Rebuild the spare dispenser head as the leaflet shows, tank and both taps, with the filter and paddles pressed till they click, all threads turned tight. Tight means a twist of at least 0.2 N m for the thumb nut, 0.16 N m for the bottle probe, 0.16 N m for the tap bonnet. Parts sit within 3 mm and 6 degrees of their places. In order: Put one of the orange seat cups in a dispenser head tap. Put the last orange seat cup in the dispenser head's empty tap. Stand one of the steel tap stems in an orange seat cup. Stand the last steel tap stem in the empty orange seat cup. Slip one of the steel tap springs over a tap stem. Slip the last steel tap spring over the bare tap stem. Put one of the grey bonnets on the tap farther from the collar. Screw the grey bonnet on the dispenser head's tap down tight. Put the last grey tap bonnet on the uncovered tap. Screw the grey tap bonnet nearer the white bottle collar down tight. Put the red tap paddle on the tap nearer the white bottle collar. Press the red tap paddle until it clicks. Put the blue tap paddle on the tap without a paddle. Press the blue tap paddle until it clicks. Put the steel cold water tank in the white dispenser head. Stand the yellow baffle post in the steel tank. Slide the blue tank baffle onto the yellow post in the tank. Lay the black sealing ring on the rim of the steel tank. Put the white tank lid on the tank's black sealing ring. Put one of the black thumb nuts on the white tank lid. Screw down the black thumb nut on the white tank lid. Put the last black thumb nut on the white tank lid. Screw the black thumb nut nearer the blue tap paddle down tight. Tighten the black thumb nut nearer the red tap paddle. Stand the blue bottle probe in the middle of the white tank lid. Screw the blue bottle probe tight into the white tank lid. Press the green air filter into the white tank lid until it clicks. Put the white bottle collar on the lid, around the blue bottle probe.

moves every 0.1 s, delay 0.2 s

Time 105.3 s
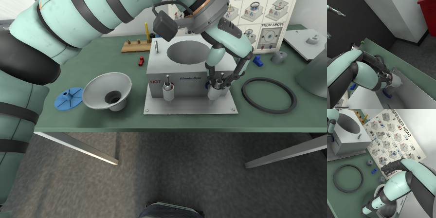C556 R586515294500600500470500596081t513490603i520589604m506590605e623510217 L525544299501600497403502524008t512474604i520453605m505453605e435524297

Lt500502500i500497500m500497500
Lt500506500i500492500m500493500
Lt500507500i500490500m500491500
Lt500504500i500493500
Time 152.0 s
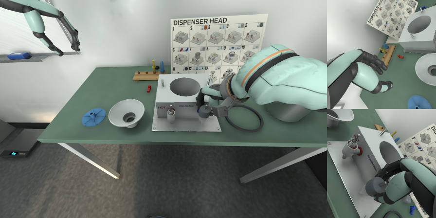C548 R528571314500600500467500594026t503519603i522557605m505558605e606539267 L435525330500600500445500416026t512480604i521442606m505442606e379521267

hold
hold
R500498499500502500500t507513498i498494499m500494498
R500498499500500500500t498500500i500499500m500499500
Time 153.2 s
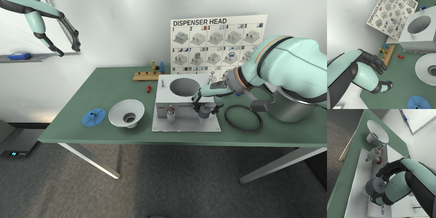C548 R528571314500600500406500535038t509513604i521563605m505564605e606550267 L435525330500600500445500416026t512480604i521442606m505442606e379522267

R500498499501478500500t501500500m500494500
Rt500509499i499494499m500497499
Rt499517497i499490498m500493498
R501499499500503500500t500525494i498487497m500491496
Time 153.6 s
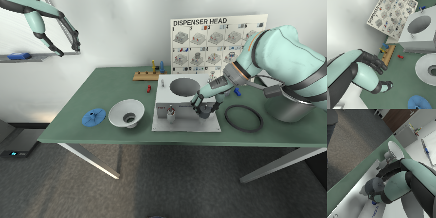C548 R528570314499600500400499501031t514515605i520559606m505558606e602552271 L435525330500600500445500416026t512480604i521442606m505441606e379522267

R501499499500517500500e505503496
R501499499500531499500t500524493i498487497m500490496
R501499499500537500500t502524493
R501499500500538500500t506523494m499489496
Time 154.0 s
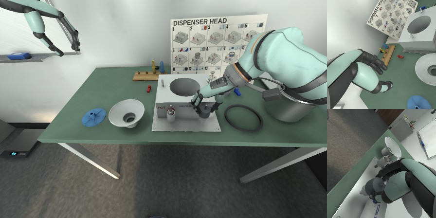C548 R528570314500600500403500526028t508518604i520558606m506559605e605551268 L435525330500600500445500416026t512480604i521442606m505441606e379522267

R501499500500538500500t510523494m499488496
R501498500501536500500t514522494
R501498499501523500500t517522494
hold
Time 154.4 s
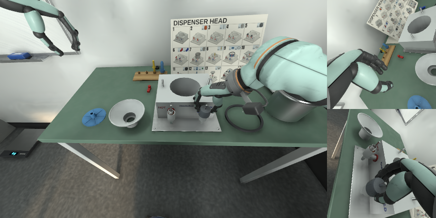C548 R528571314500600500431500573025t501519603i521556606m506558605e609544265 L435525330500600500445500416026t512480604i521442606m505441606e379522267

R501498498500502500500t519522494i497488496
hold
R500498498t513517497i498490497m499491497
Rt505506499i499496499m500497499
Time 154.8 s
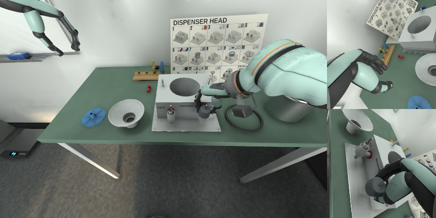C548 R528570314499600500437500577026t503519603i521557606m506558605e609543265 L435525330500600500445500416026t512480604i521442606m505442606e379521267

Rt499500500i500501500m500501500
Rt499499500m500501500
Rt500498500i500502500m500502500
Rt501498500i500502500m500502500
Rt503495500i500507500m500505500
Rt506494501i499508500m500507500
Rt508496501m499505500
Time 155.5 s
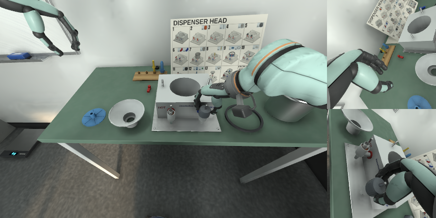C548 R528570314500600500437500578032t502516603i521560606m506561606e609543265 L435525330500600500445500416026t512480604i521442606m505442606e379522267

Rt507498501
Rt505500500i499500499
Rt503500500
R501497499
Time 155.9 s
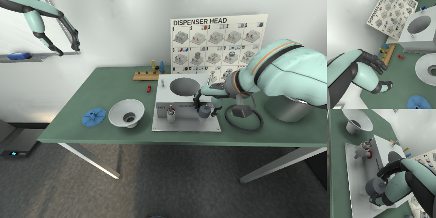C548 R528570314500600500437500578043t510512604i521567606m505567606e609543265 L435525330500600500445500416026t512480604i521442606m505441606e379522267

R501489499t501500500
R501479500t501497500i500503500m500502499
R504472504t501496500i500504500m500504499
R511470511m500503500
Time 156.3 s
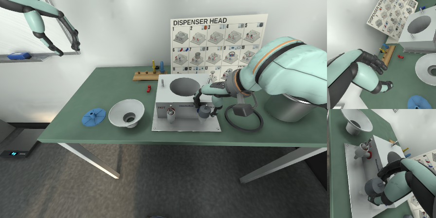C548 R528567314500600500437500578042t512512604i520566605m505567606e608540266 L435525330500600500445500416026t512480604i521442606m505441606e379521267

R520478522
R528489531
R532497536
R532501536
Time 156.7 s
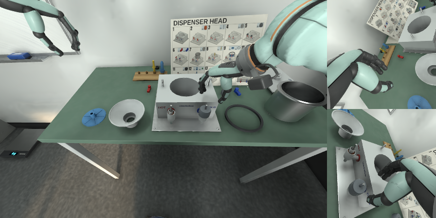C548 R534557322500600500437500578049t513508604i520570605m505571605e608537266 L435525330500600500445500416026t512480604i521442606m505442606e379522267

R532505535501499499500
R532508535
R531511535
R530515535
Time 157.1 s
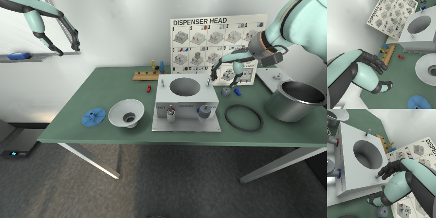C548 R548559338500600499436500577049t513508604i520570605m505570605e606541267 L435525330500600500445500416026t512480604i521442606m505441606e379521267

R529520533
R527524530
R521528523
R514530516
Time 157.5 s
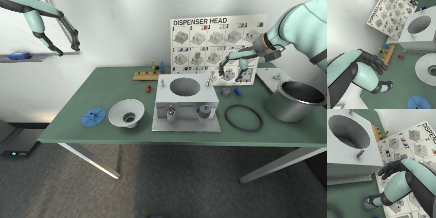C548 R561567353500600499436500577049t513508604i520570605m505570605e601546272 L435525330500600500445500416026t512480604i521442606m505441606e379521267

R509526509
R504519503501500500500
R501510500
hold
